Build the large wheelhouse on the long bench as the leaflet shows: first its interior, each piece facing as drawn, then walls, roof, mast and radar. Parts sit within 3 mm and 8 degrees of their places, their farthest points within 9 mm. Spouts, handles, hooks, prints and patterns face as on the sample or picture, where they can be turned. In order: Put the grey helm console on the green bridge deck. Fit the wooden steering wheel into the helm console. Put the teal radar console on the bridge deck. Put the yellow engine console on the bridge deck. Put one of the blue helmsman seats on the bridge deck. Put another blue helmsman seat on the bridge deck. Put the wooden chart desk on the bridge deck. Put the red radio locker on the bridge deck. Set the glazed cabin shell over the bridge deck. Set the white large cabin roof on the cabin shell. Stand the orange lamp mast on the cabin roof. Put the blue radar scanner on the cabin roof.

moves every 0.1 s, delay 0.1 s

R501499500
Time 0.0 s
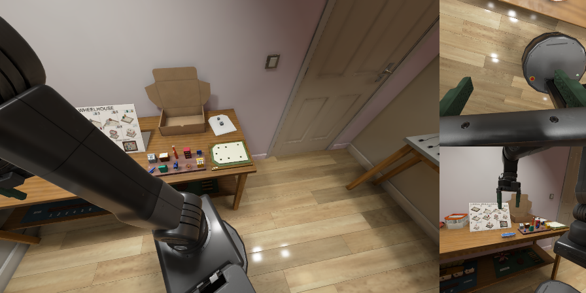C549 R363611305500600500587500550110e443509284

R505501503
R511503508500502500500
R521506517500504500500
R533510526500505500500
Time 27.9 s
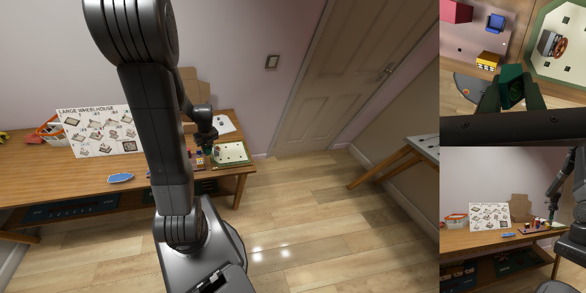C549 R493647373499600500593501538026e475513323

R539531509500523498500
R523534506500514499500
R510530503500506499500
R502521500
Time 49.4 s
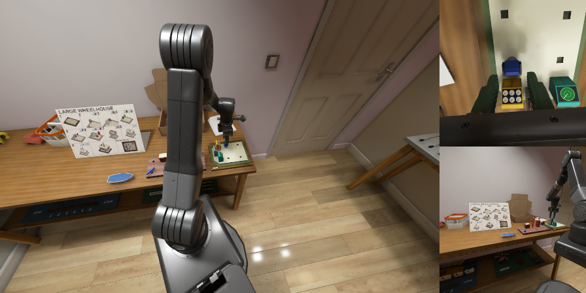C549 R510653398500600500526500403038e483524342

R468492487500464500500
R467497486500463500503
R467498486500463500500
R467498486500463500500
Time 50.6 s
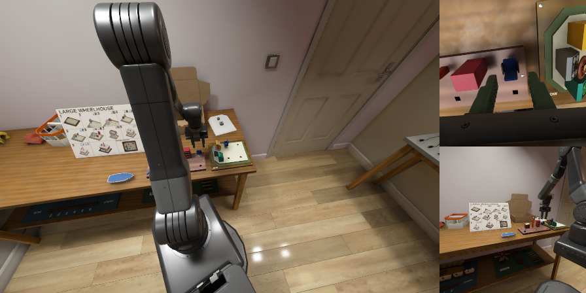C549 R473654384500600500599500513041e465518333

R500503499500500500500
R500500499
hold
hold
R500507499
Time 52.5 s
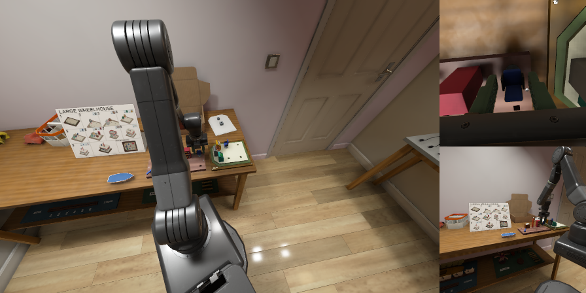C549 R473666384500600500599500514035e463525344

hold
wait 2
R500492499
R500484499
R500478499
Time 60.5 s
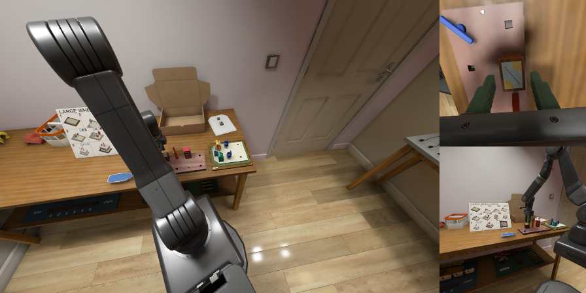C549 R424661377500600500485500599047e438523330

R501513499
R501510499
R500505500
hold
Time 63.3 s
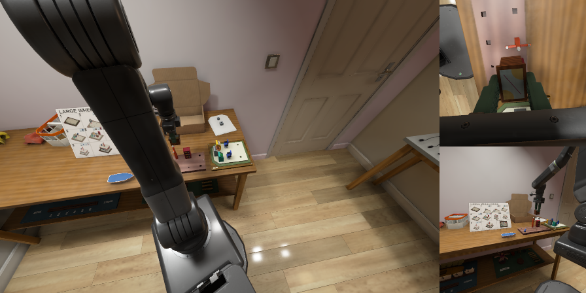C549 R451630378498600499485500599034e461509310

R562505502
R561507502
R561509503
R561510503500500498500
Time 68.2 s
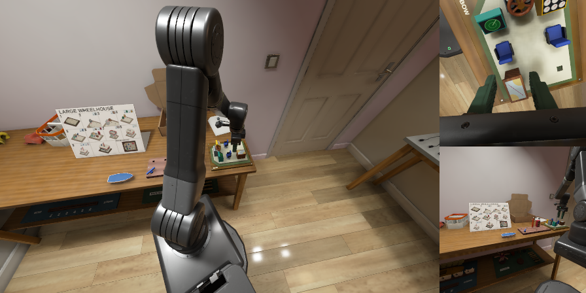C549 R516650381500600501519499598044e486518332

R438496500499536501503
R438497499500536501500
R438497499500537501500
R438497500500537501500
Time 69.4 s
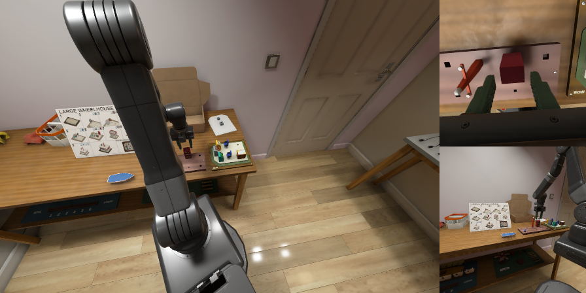C549 R457652382500600500599500515047e457517329

R500501499
hold
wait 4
R501500499
hold
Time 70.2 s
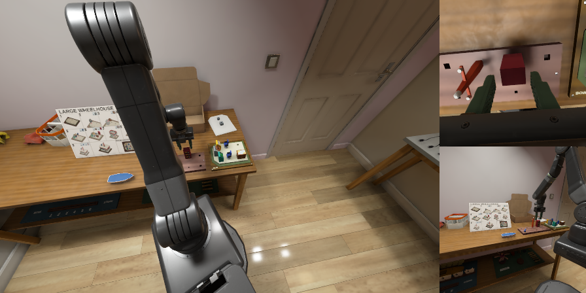C549 R456653382500600500599500515047e457518330

hold
hold
R500507500
R500515499
R500520499
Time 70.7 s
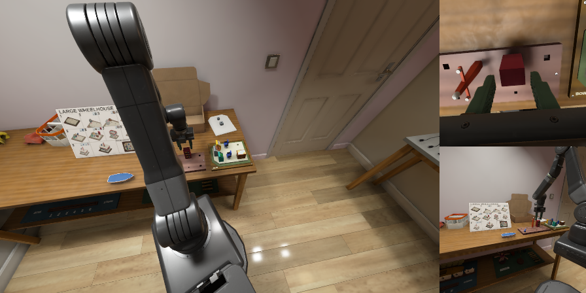C549 R457654382500600500599500515047e456518331

R500521499
R500516499
R500509499
hold
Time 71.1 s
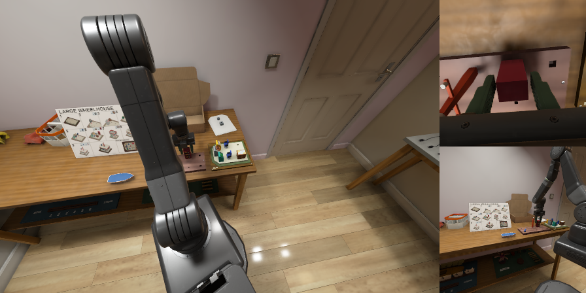C549 R457663382500600500599500515047e454523338

R501500499
R501499499500500500460
R500499499500500500460
R500499499500500500460
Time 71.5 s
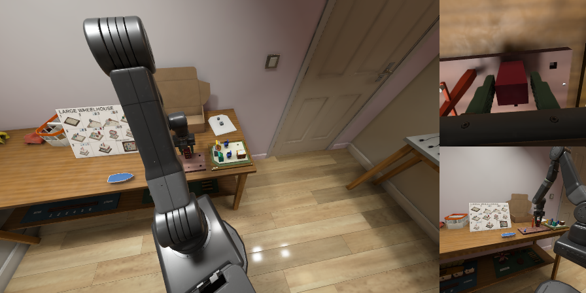C549 R457664382500600500599500515047e454523339

hold
R500500499500500500464
hold
hold
hold
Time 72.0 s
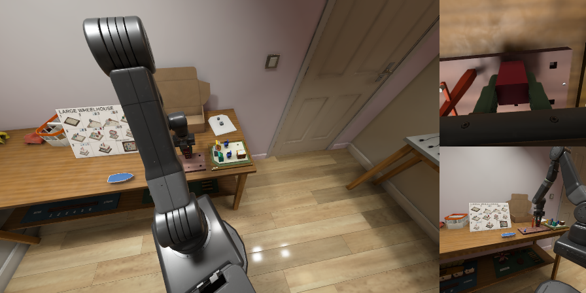C549 R457664382500600500599500515034e454523339

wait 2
R500493499
R500485499
R500479499
R502476500
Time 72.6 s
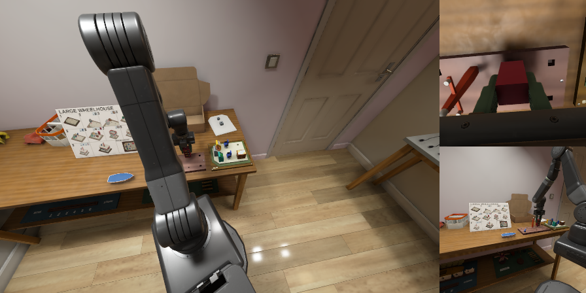C549 R457658382500600500599500515034e455520334

R512473504
R525472507
R540477511
R551482515
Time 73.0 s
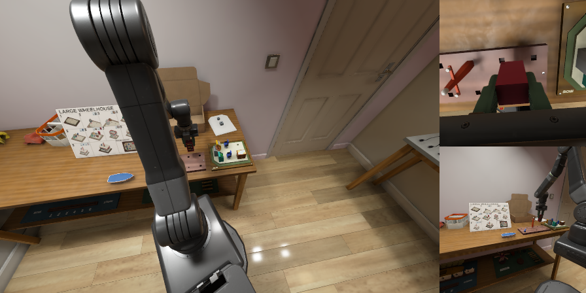C549 R464648384500600500599500515034e460516328

R556486517
R557488517
R558488517
R558488517
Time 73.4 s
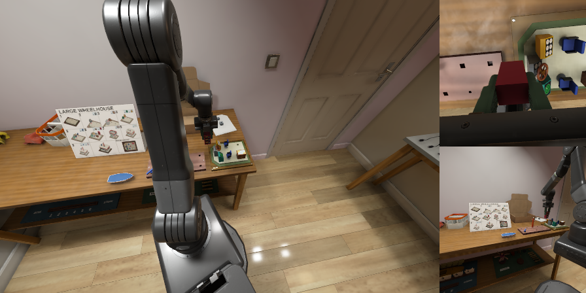C549 R489642392499600500599501515034e472516329

R557489517
R557490517
R556498517
R552509516
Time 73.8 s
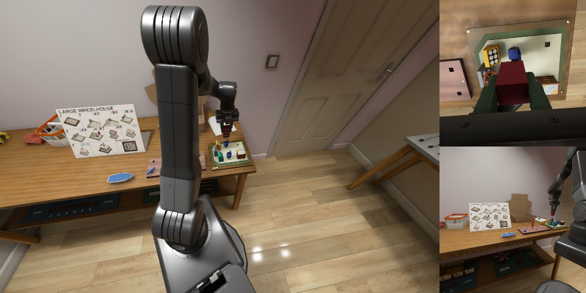C549 R515637400500600500599500515034e483519334

R540527512
R526540507
R512539503
R504530501
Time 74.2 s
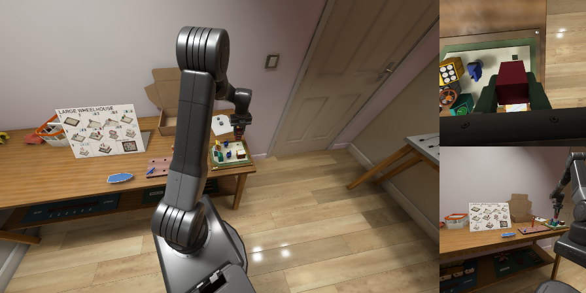C549 R531652404500600499599500515034e494530347

R500519499
R500510499
R500504499
hold
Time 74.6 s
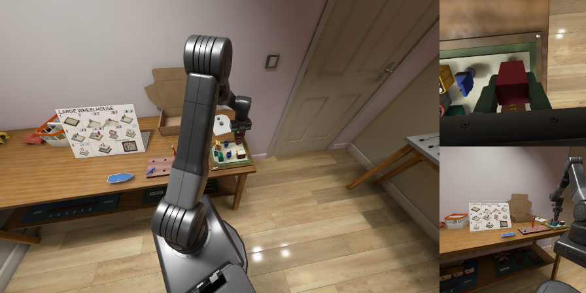C549 R531659404500600500599500515034e496533351

R499499499
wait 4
R499499499
hold
hold
hold
R500502499
R500506498
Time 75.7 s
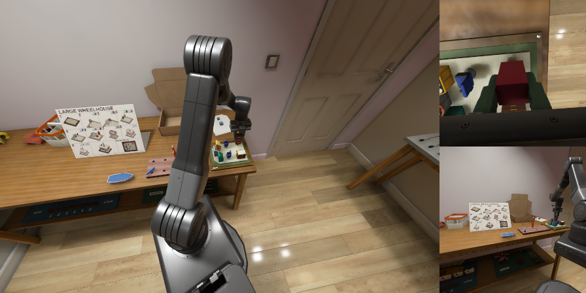C549 R531659404500600500599500515034e496533351

R499506498
R499505499
R500506499
R500508499
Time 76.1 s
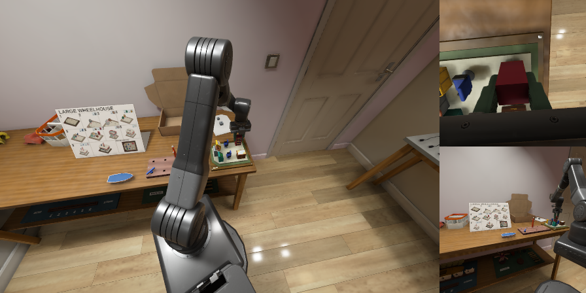C549 R531661404500600500599500515034e496534352

R499508499
R499507499
hold
hold
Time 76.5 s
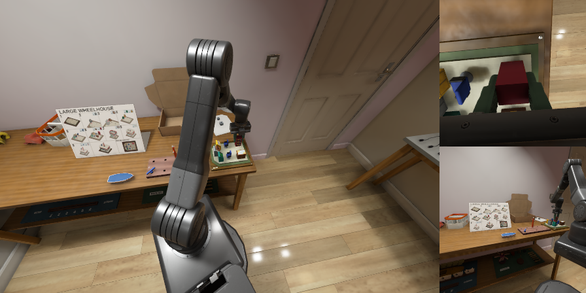C549 R531663405500600500599500515034e497535353

R499504499
R499501499500500500510
R499500499500500500509
hold
hold
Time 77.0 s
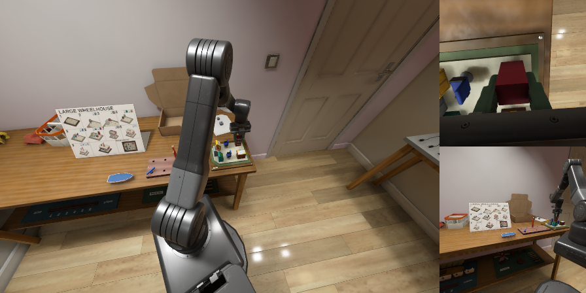C549 R531662404500600500599500515034e496535353

R500498499
R500490499
R499481499
R497469500500499500500
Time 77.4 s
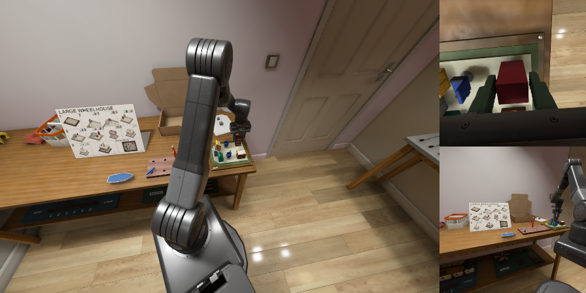C549 R531661404500600500599500515043e496534352

R492459501500497500500
R480455505500492500500
R466458509500486500500
R456466513500482500500
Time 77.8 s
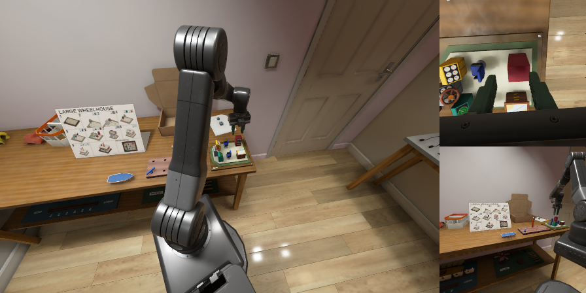C549 R527645406500600500598500521043e491527344

R450472515500481500495
R448475516500480500500
R447475515500479501500
R447476515500479501500
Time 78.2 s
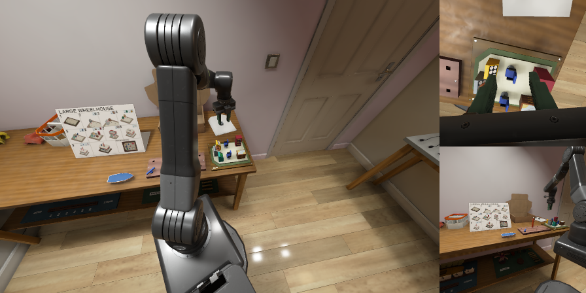C549 R506631413501600500588499548043e480522339

R447476515500479500500
R447475515500479500500
R448475515500479501500
R448476515500479501500
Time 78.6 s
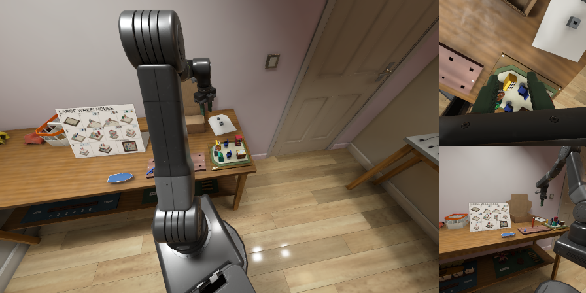C549 R482621420501600500567500574038e470521338

R447476515500479501500
R447475515500480501500
R448476515500480500500
R449477514501481500500
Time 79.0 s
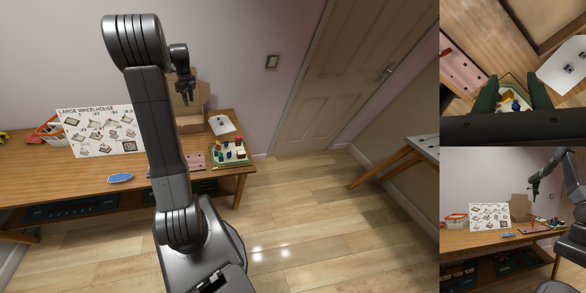C549 R456608429500600499537500593038e458524340

R451479513501483501500
R460483511500488501500
R471489508500493500500
R482494505
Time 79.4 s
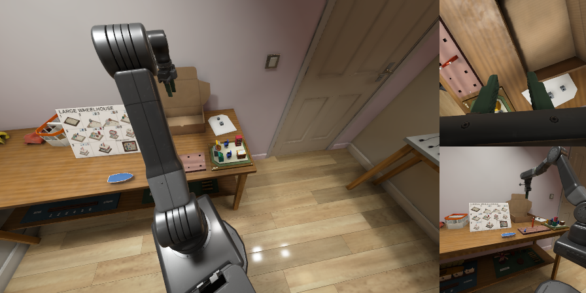C549 R438601434500600500516500599038e452527344

R491497502500499501500
hold
R499499499
hold
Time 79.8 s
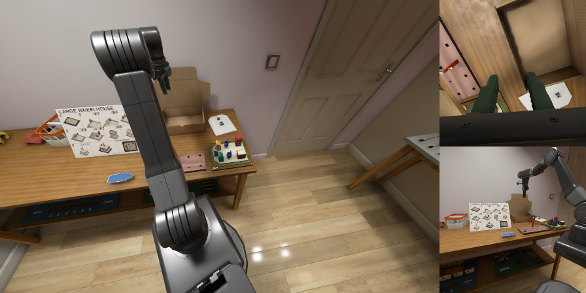C549 R433599436500600500513500599038e449529345

hold
hold
B501503500
B503508500
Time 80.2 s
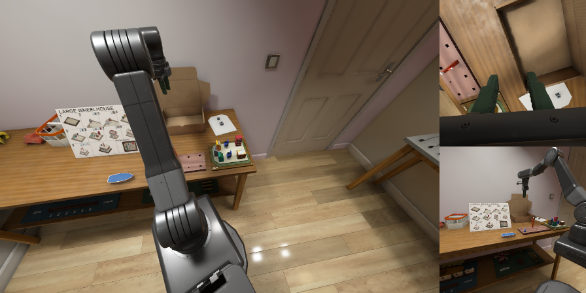C549 R433599436500600500513500599038e449529345

B505514500
B507520500
B509525500
B511530500
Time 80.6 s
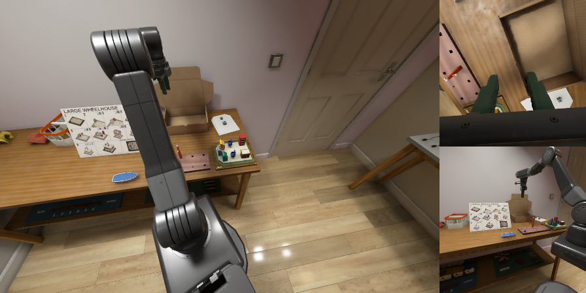C549 R433599436500600500513500599038e449529345

B513535499
B514540499
B516545500
B517549500
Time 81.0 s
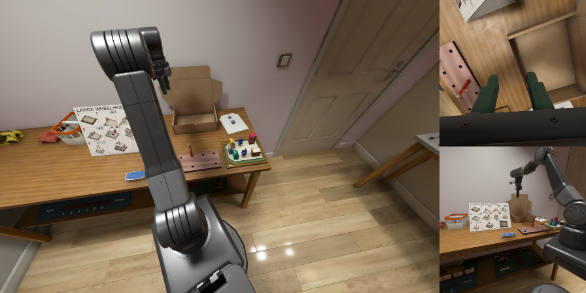C549 R433600436500600500513500599038e452529346

B519552500
B520555499
B521559499
B522562500
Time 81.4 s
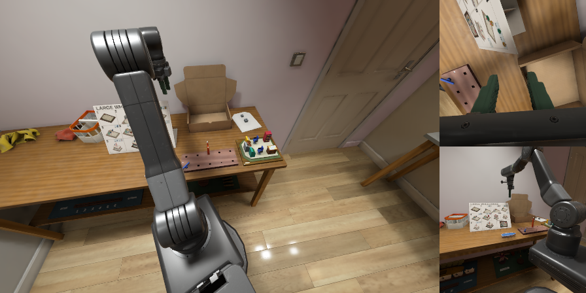C549 R433600436500600500513500599038e452529346

B523564500
B523565500
B524566499
B524567499
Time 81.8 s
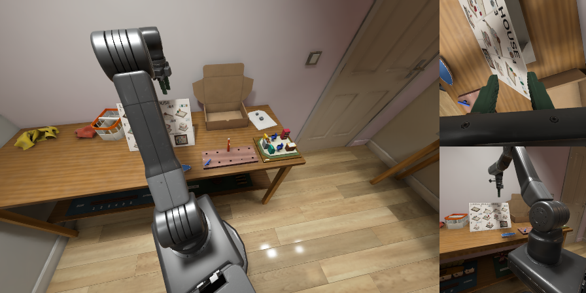C549 R433600436500600500513500599038e453529346

B524568499
B524567500
B524566500
B523565500
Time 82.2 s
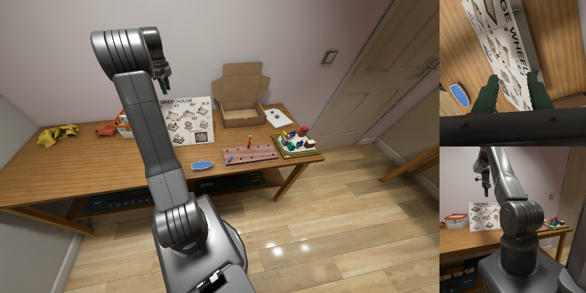C549 R433599436500600500513500599038e449529345

B523564499
B522562499
B521559500
B520556500
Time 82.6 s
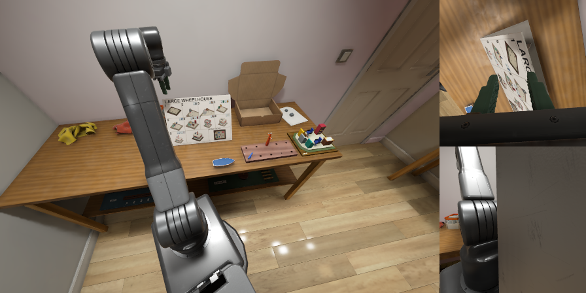C549 R433599436500600500513500599038e450529345

B519553500
B518549499
B516545499
B514540500
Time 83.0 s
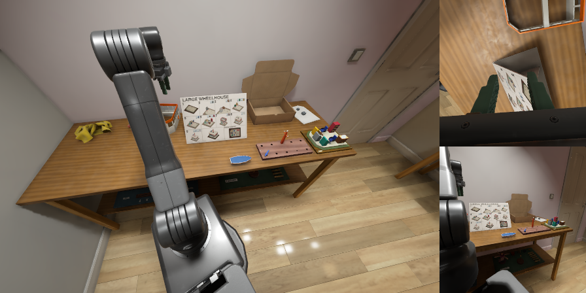C549 R433599436500600500513500599038e452529346

B513536500
B511531500
B509526500
B507520500
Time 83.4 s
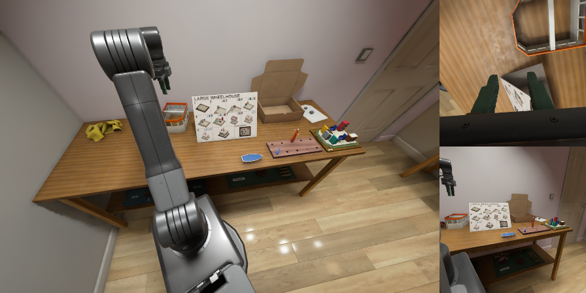C549 R433600436500600500513500599038e451529345

B505514500
B503509500
hold
hold
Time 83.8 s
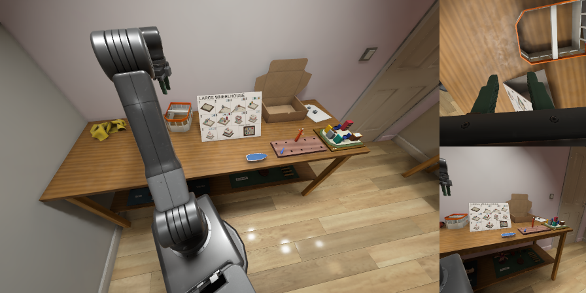C549 R433599436500600500513500599038e450529345

hold
hold
hold
R500507504
R499516510500499500500
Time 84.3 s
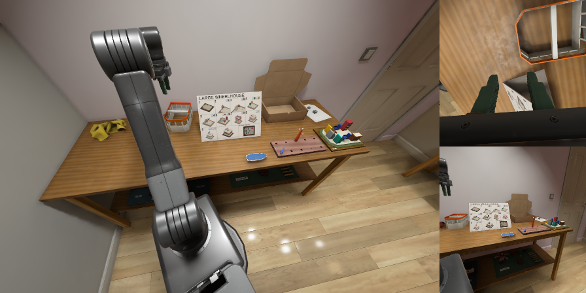C549 R433599436500600500513500599038e449529345

R499530519500498500500
R498541527500497500500
R498547532500497500500
R498549533501497500500
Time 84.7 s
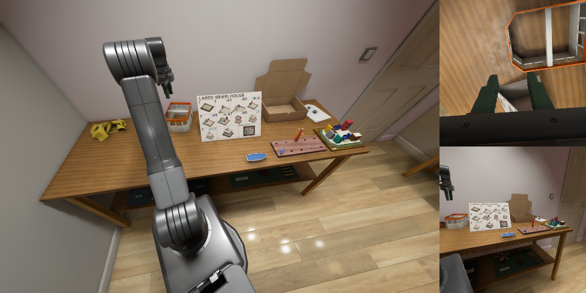C549 R432615446500600499509501600038e446542358

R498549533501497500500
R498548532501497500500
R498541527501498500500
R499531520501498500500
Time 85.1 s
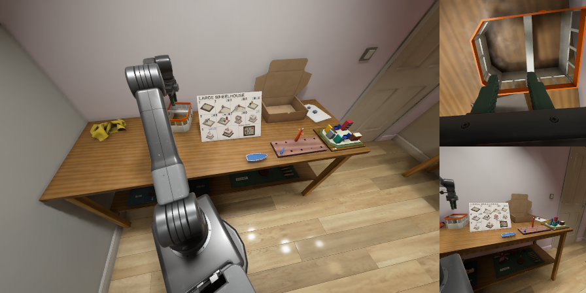C549 R431637461500600499505501600038e444562372

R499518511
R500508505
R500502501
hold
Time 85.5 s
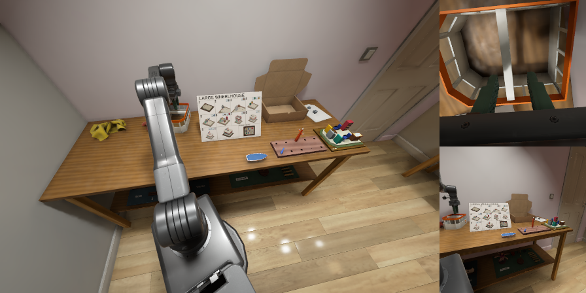C549 R431644466500600500504500600038e443568375

hold
R493500495
R485503490
R476507485500501500500
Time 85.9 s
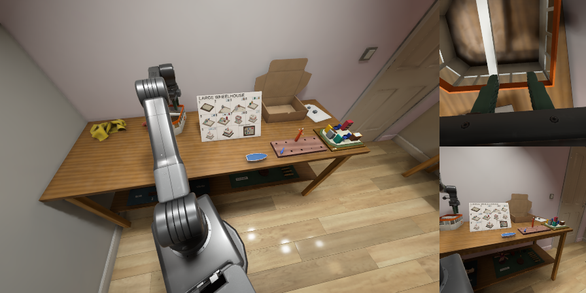C549 R429645465500600500504500600038e441567374

R472511482
R481517487
R492520494
R499517498
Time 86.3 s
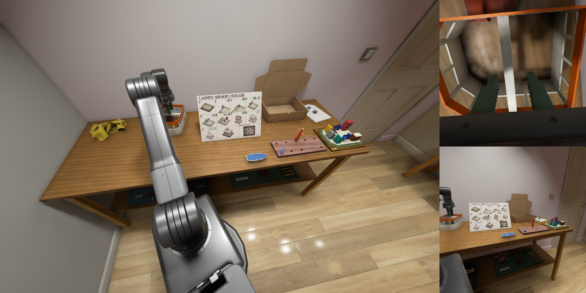C549 R420650460500600500505500600038e437566372

R500509499
R500503499
hold
hold
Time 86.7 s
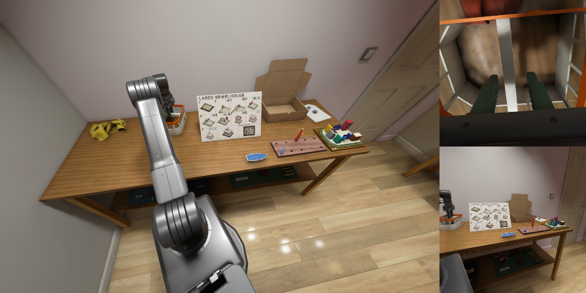C549 R420655459500600500505500600038e437568373

R500499499500500500462
hold
hold
hold
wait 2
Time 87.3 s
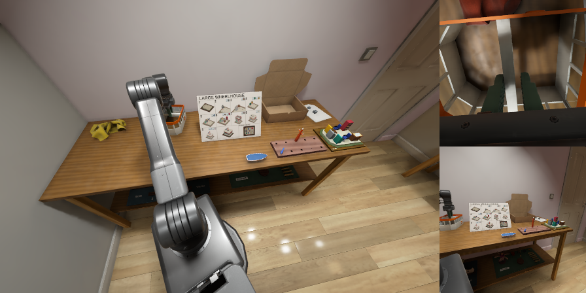C549 R420655459500600500505500600013e437568373

hold
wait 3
R500490499
R500479498
R501463496501501500500
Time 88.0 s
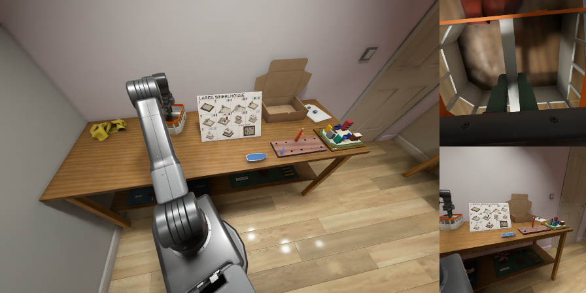C549 R420653459500600500505500600013e437567372

R502452490500502500500
R503450477500505500500
R504456462500508500500
R506466449500510500500
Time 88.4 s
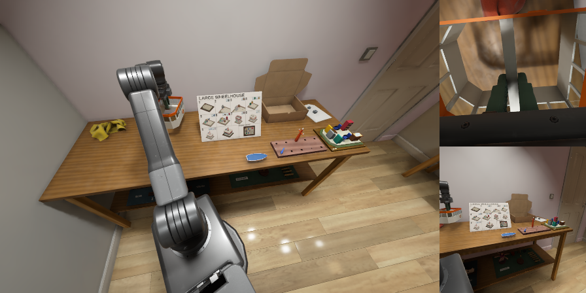C549 R421635452500600500511500599013e439555366

R508476443500512500500
R508481440500513500500
R508482439500513500500
R508483439499512500500
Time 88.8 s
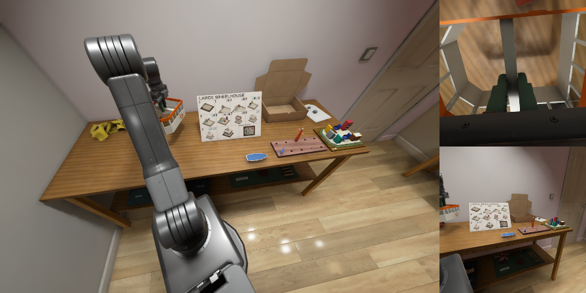C549 R424624427500600501529499596013e444532346

R509483440499513500500
R513483442499514500500
R519483444500515500500
R528484449500517500500
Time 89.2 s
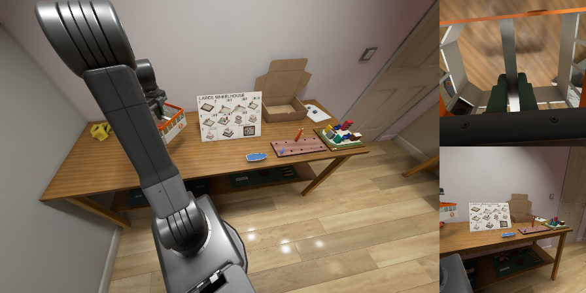C549 R430617398500600501552499586013e453514320

R537486456499519500500
R545488465499520500500
R550490473500521500500
R553491479500521500500
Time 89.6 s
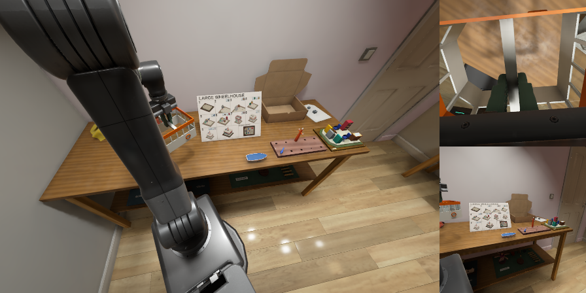C549 R446613383500600500572500569013e462508306

R552492483500519500500
R543493487500515499500
R532494491500512499500
R519496495499507500500
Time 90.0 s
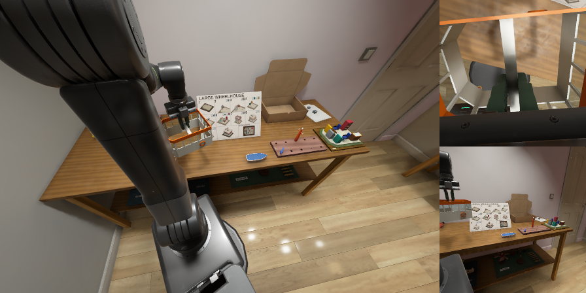C549 R467610375500600501589500545013e470506294

R510497498500504500500
hold
hold
hold
